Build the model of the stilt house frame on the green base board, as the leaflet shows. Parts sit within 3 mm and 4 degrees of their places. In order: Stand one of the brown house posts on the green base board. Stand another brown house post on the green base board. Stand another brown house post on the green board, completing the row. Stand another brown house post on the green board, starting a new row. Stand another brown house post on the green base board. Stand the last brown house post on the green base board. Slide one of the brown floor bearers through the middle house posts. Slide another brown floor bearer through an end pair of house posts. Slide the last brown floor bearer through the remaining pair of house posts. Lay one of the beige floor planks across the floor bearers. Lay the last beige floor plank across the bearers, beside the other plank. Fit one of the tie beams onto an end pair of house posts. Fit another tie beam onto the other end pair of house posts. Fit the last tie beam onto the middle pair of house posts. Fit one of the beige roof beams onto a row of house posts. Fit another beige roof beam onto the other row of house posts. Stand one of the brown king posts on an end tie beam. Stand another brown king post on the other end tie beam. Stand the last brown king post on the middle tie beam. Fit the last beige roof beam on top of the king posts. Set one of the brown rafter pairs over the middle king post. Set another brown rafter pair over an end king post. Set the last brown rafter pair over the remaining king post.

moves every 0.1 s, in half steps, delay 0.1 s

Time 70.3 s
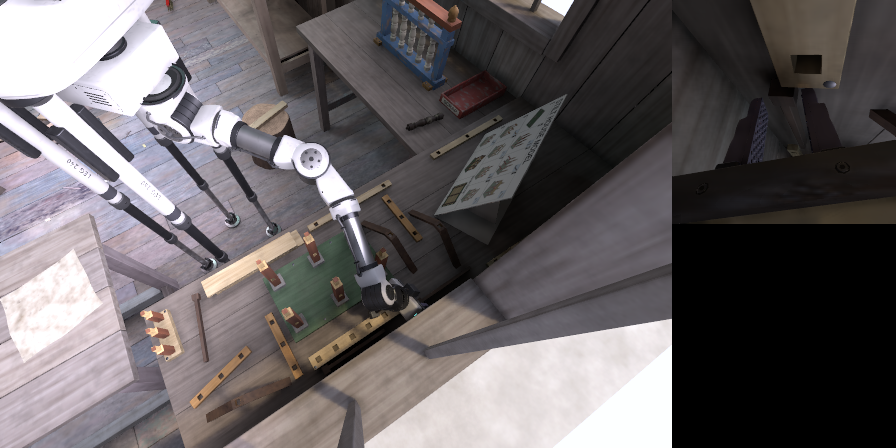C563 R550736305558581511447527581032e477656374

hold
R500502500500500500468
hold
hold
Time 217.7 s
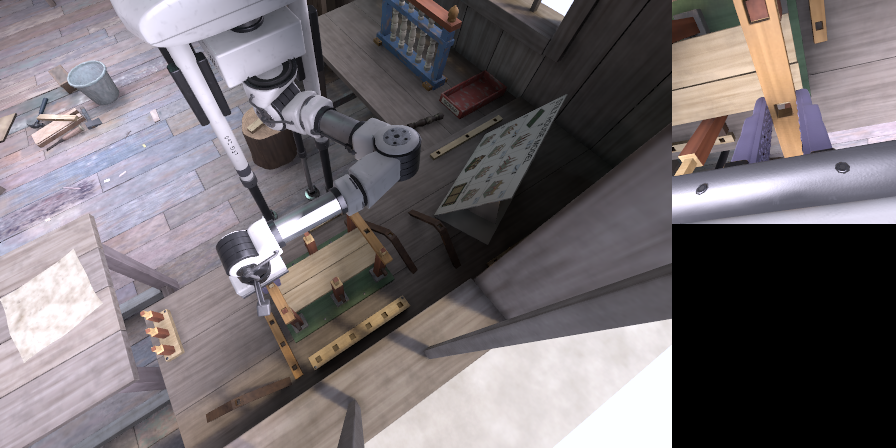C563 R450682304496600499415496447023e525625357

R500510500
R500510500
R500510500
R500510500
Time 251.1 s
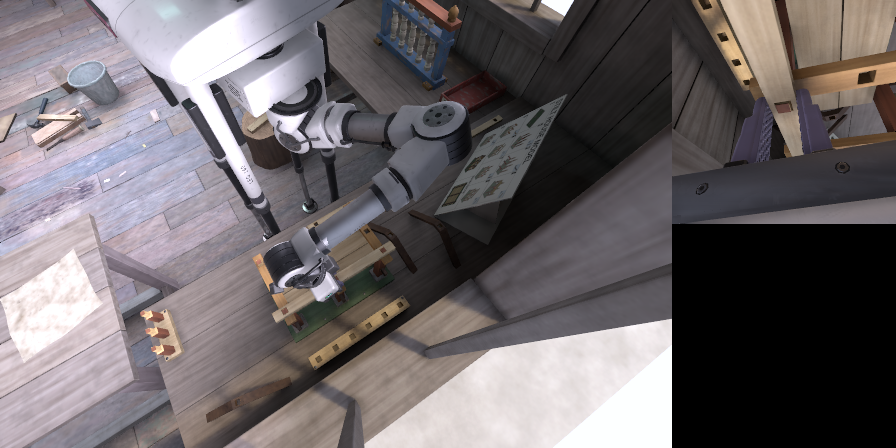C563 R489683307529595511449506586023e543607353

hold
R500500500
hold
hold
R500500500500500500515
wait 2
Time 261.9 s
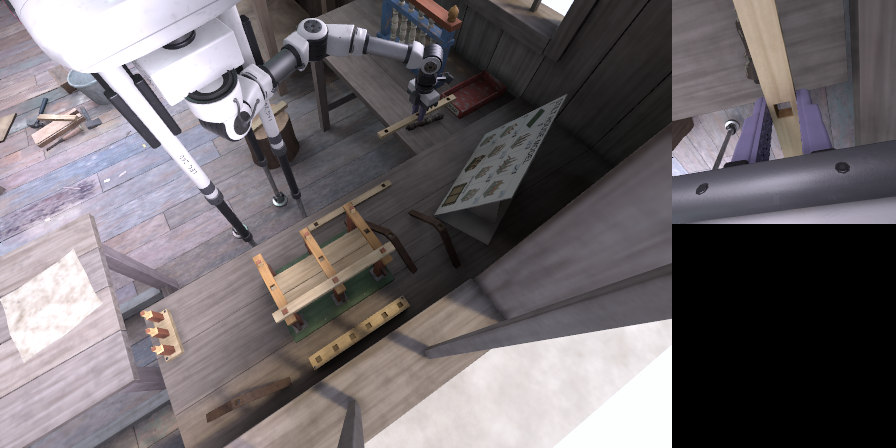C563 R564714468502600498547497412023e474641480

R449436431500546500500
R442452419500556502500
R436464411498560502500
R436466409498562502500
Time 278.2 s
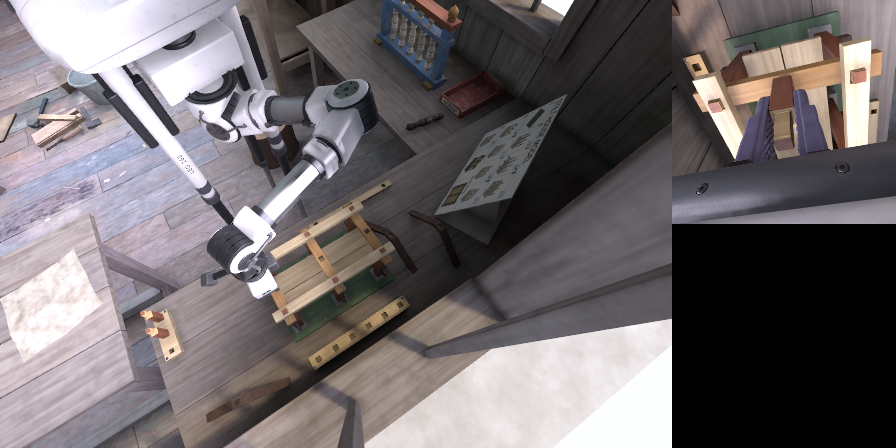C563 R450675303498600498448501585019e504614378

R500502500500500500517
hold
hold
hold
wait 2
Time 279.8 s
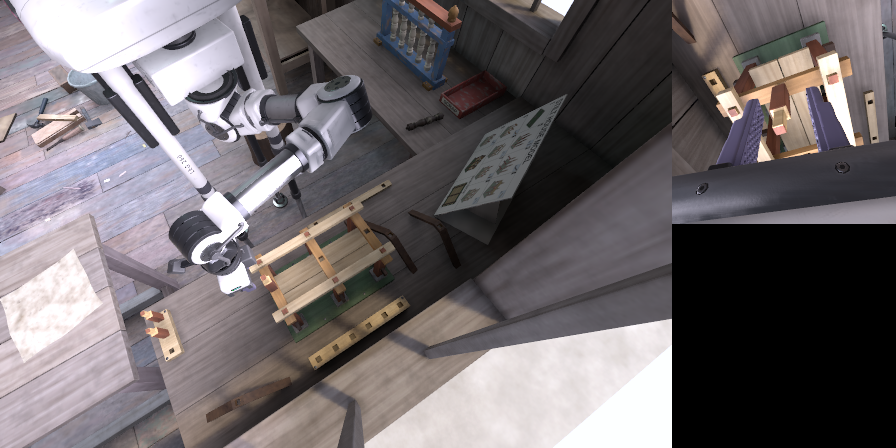C563 R436663302497600498467501595040e497609368

R392538488500550500500
R392538488500550500500
R392538488500550502500
R392538488500550502500
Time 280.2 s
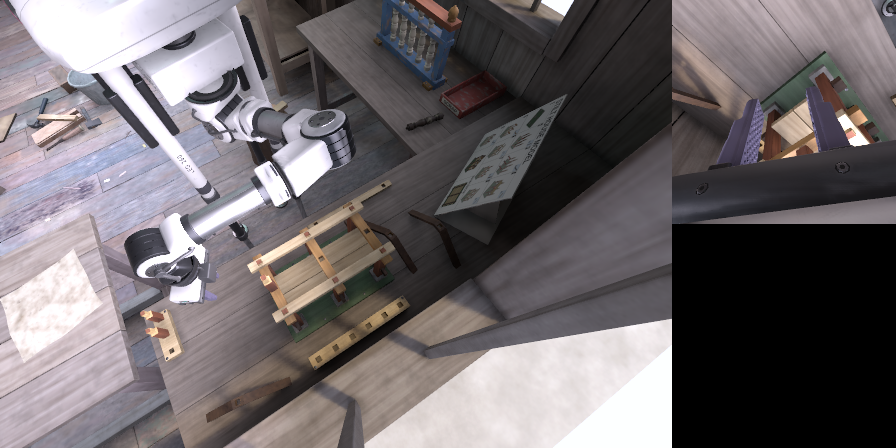C563 R413671300498600499503501600040e487613350

R392538488498548500500
R392538486498548500500
R392538488500550502500
R392538488500550502500
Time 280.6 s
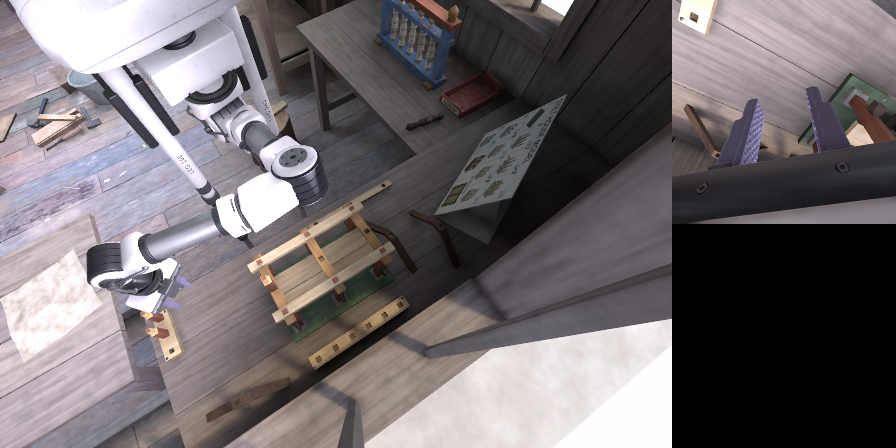C563 R388680298497600499542502591040e472619334

R390536488498548500500
R390538488498548500500
R394542488500548500500
R402552488500546500500
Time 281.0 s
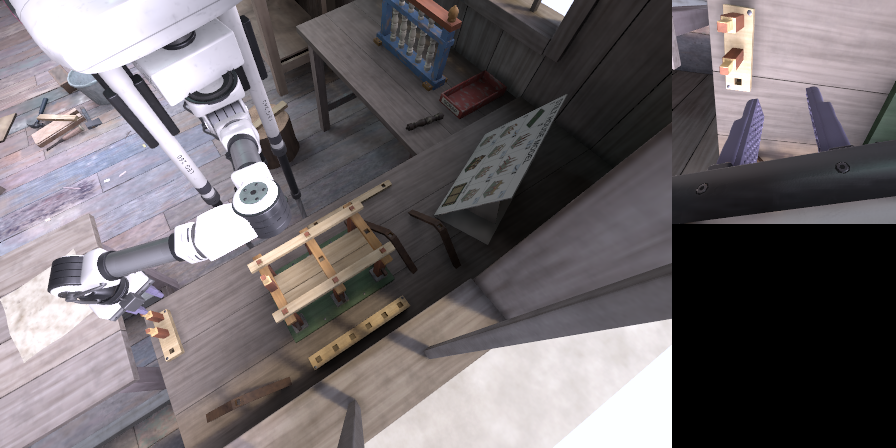C563 R368687296497600500567502574040e453625323

R418566490500538502500
R438580493500528502500
R464574495500516500500
R484556498
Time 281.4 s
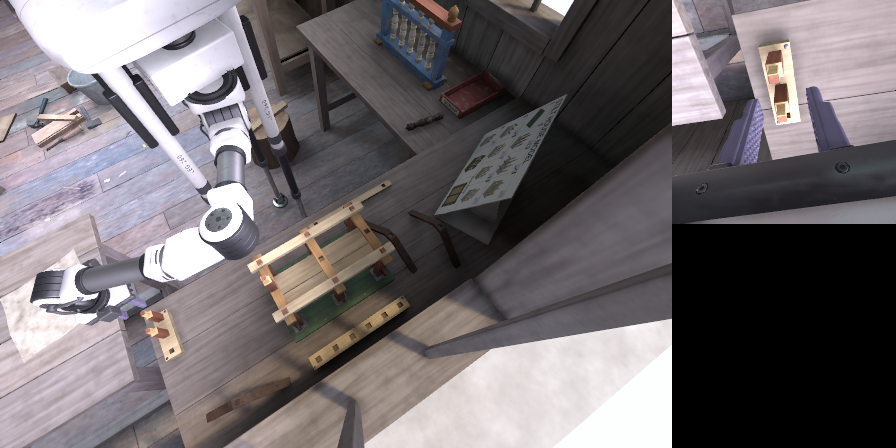C563 R352704294497600501584502554040e439634318

R496530500
hold
hold
hold
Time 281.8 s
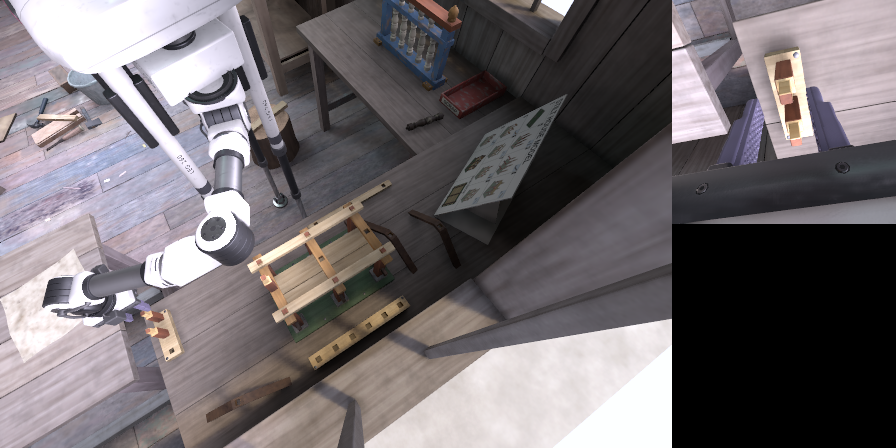C563 R351707294497600500584502554040e439635317

R502520500
R502540500
R502556500500502500500
R502558500
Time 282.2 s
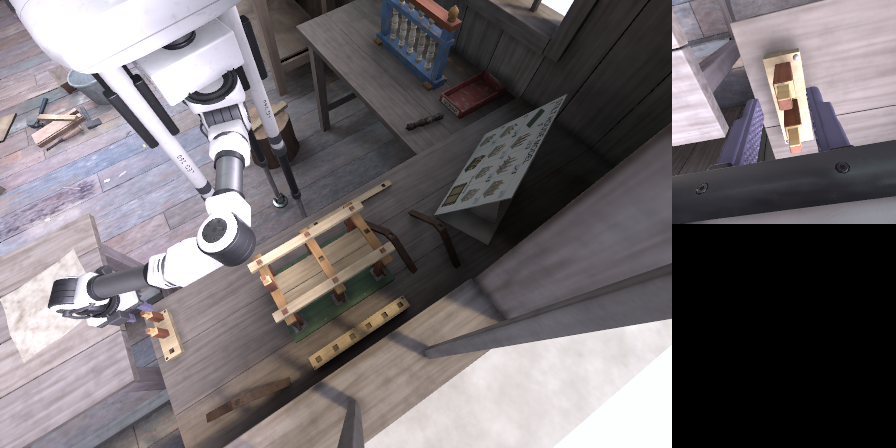C563 R351714294497600500584502554040e439639317

R502552500
R502536500
R500518498
hold
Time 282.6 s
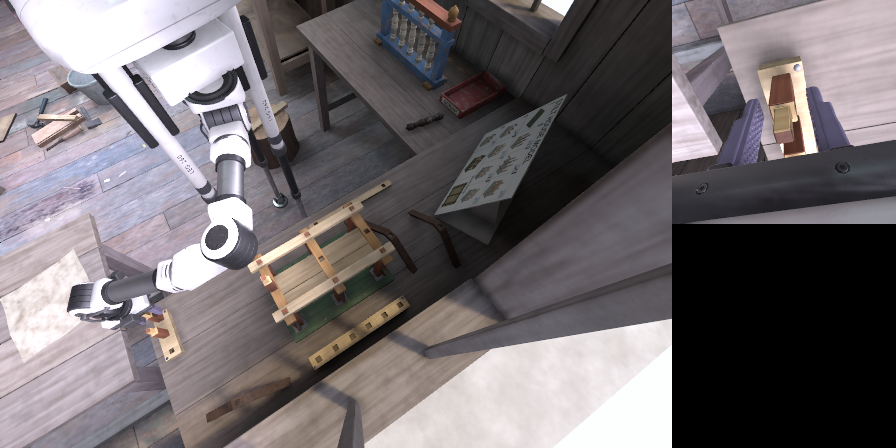C563 R352722294497600500585502553040e438643317

R500500500
R500500502500500500460
hold
R500500500
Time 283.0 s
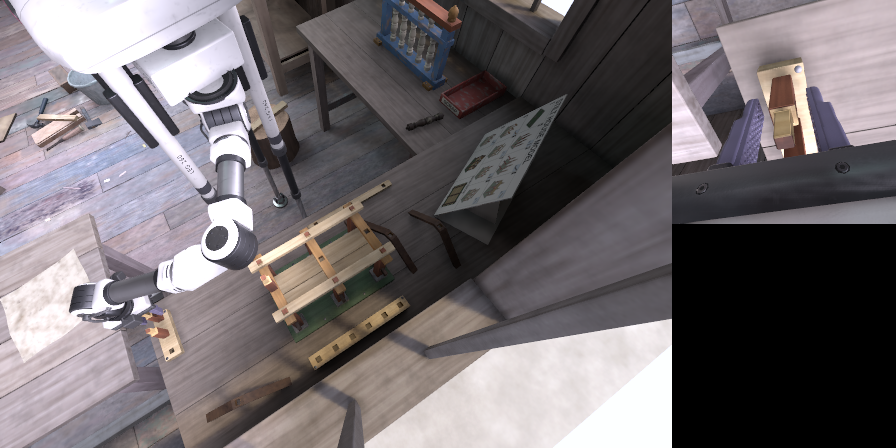C563 R352722294497600500585502553040e438643317

hold
hold
hold
hold
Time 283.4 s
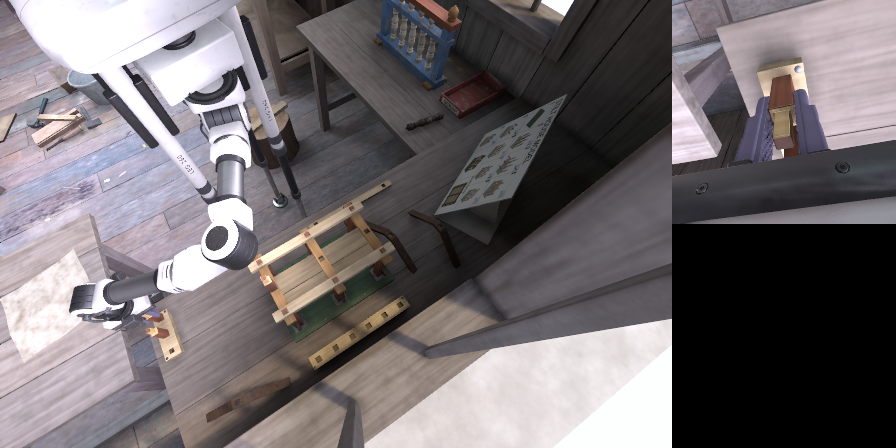C563 R352722294497600500585502553019e438643317

hold
R500476500
R500448500
R500416500
R500396500
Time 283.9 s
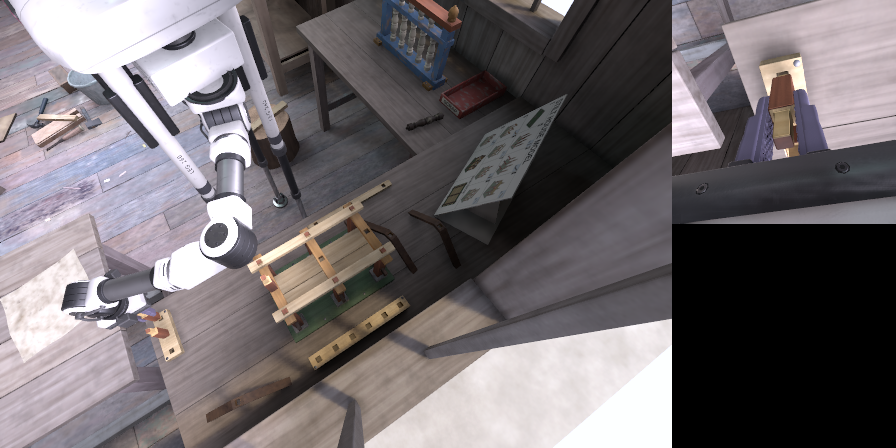C563 R352713294497600500585502553019e439638317

R500386500500498500500
R502384500
R510386504500496500500
R522390506500494500500
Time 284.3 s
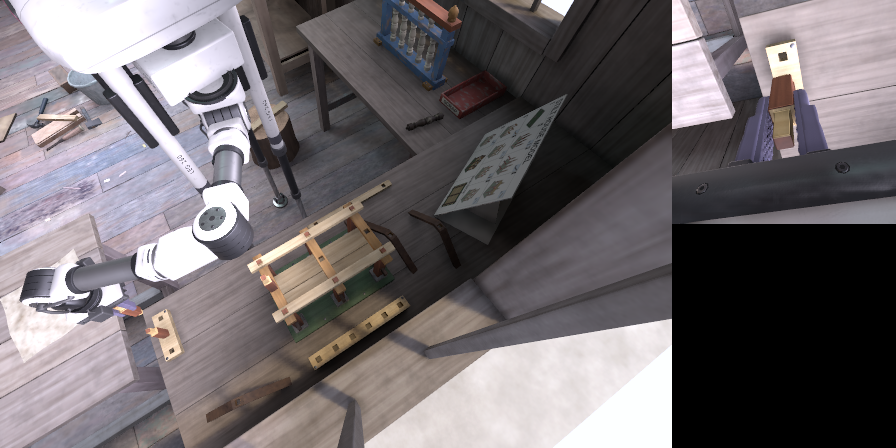C563 R353686295497600500583503555019e441626319

R550406515500486500500
R574426523500480500500
R595454528500474500500
R607474532502470500500
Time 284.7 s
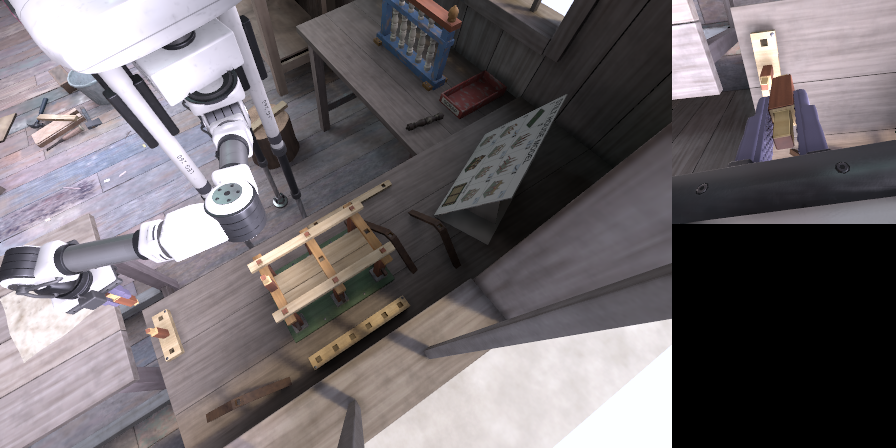C563 R367673298497600499576504565019e454617325

R611484534502468500500
R611488534502468498500
R611488534500468498500
R611488534500468500500
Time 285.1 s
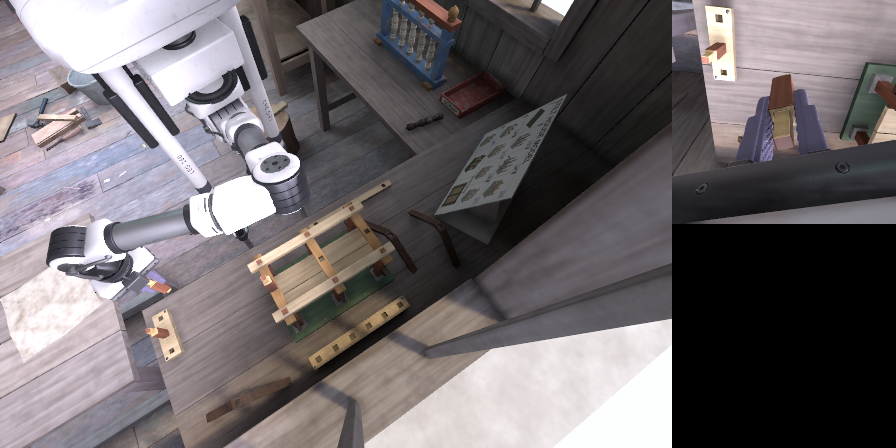C563 R390669305497600498559503580019e475614338

R613488534502468500500
R611488534502468500500
R609488534502468500500
R609488534500470500500
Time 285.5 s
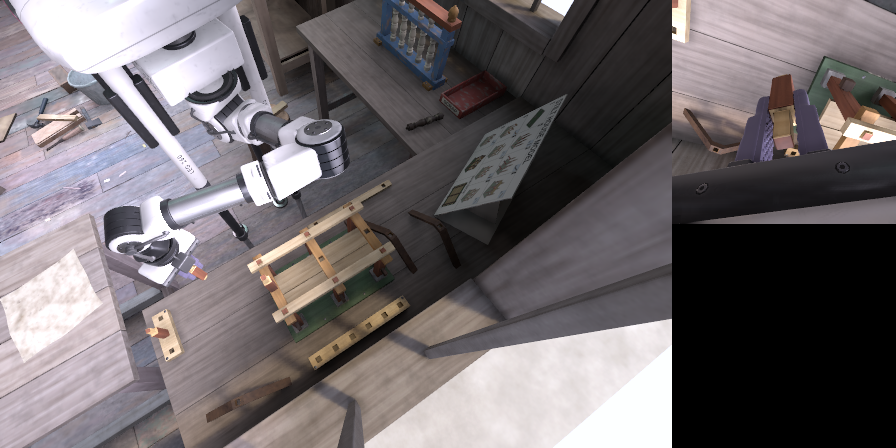C563 R413667312497600498539503592019e493613357

R611488532500470498500
R611486534502468498500
R609486534502468500500
R609486534500468500500
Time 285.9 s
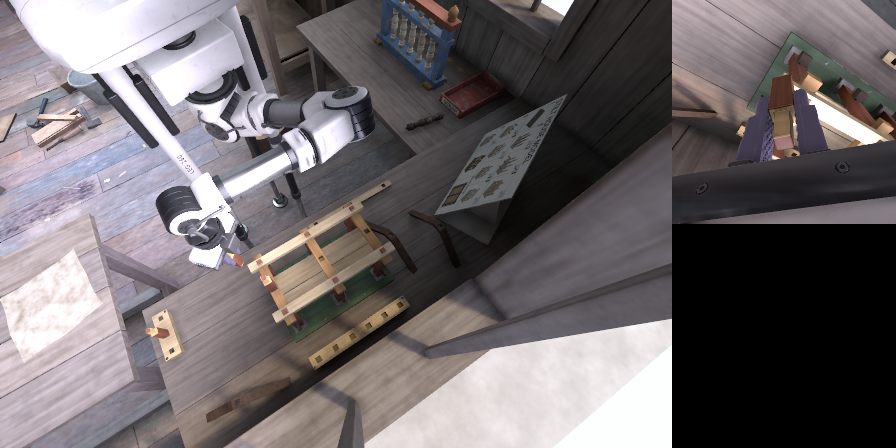C563 R439664319497600497515503599019e504614380

R609488534500470500500
R609488532502470500500
R609486532502470500500
R609486532500468498500
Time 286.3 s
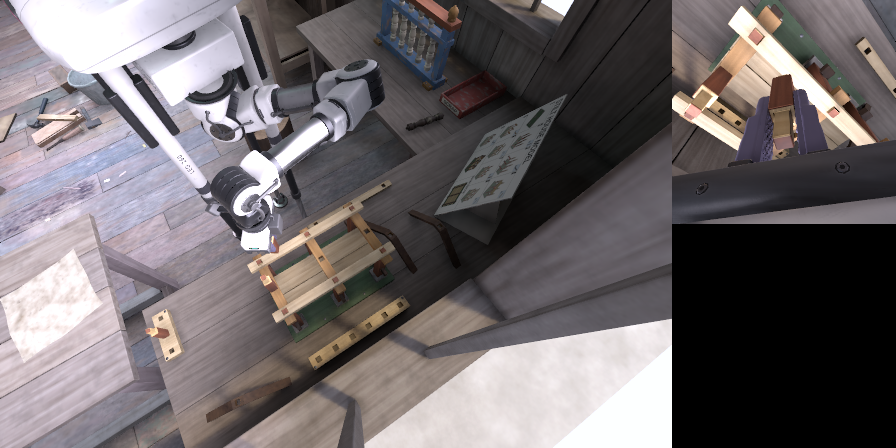C563 R459661325497600497496503600019e509617401

R609486532500468498500
R609486532500468498500
R609486532500468500500e487482578
R609488534500468500500e481472570
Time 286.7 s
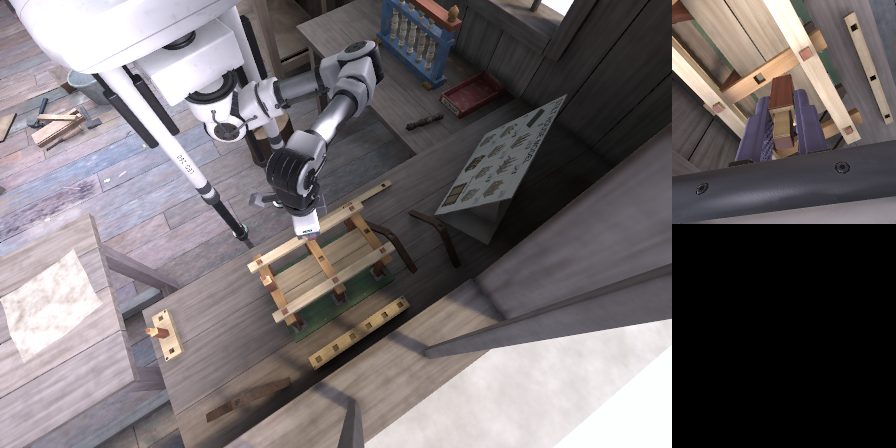C563 R483658332498600496473503596019e508617418

R609490534500470500500e485486558
R607500530500470498500e491504544
R597526528500472498500e497520534
R580550524500478498500
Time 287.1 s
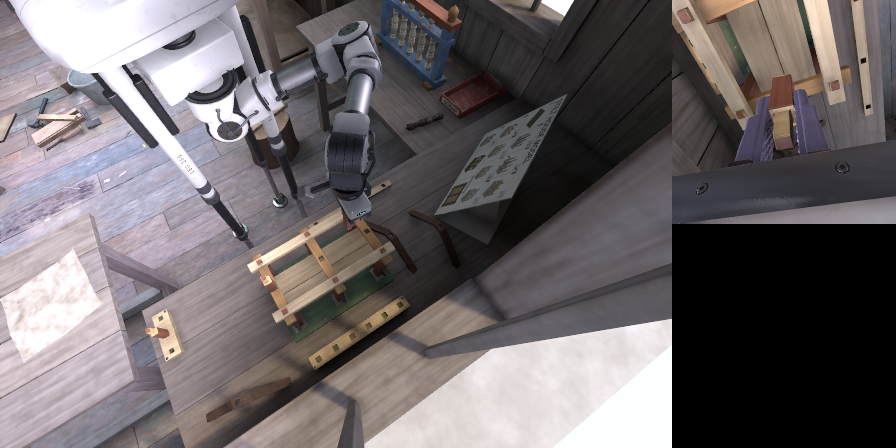C563 R505659339499600496453503588019e506617429

R546558513500488500500
R520552504
R504532500500498498500
R500512500
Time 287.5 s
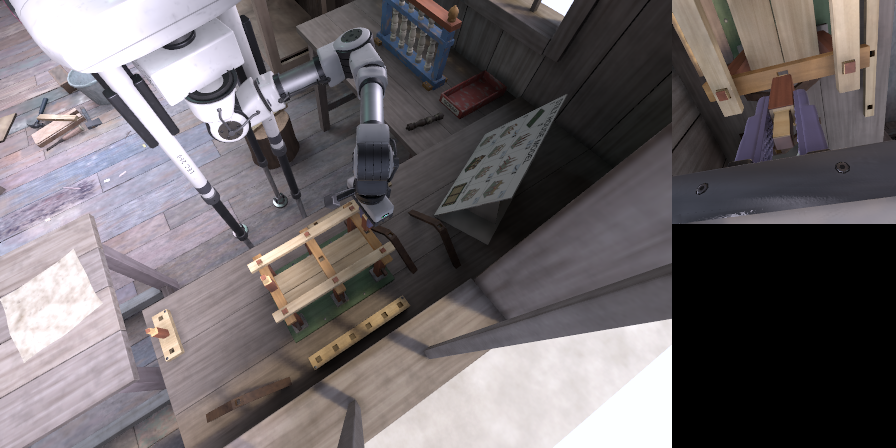C563 R511670340499600496448503585019e507623431

R498500500500500500500
hold
R500500500
R500504500
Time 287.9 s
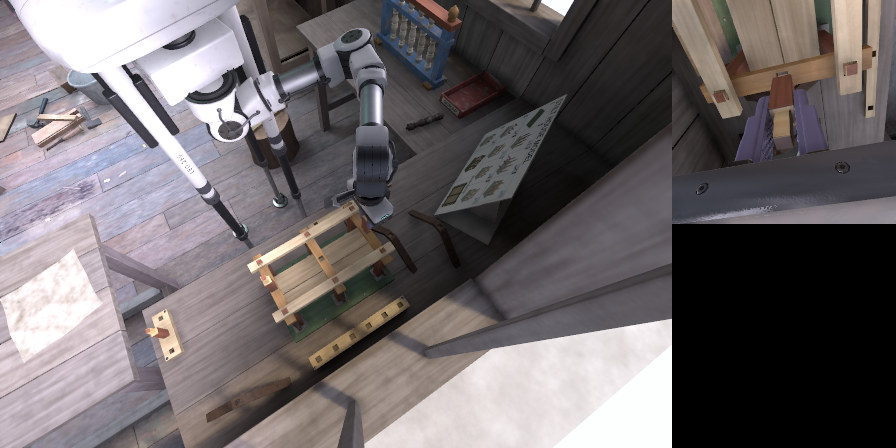C563 R511670340499600497448503585019e507623431

R502508500
R502510500
R500510500
R500510500
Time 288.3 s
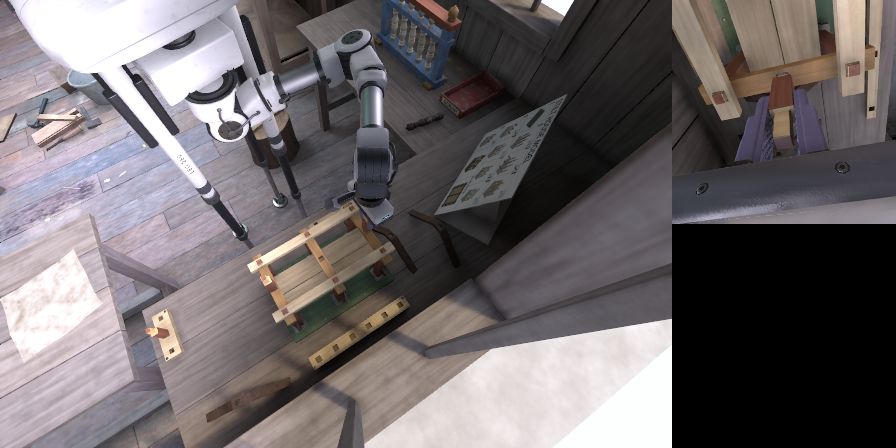C563 R511671340499600496448503585019e507623431

R500510500
R500510500
R500510500
R500510500
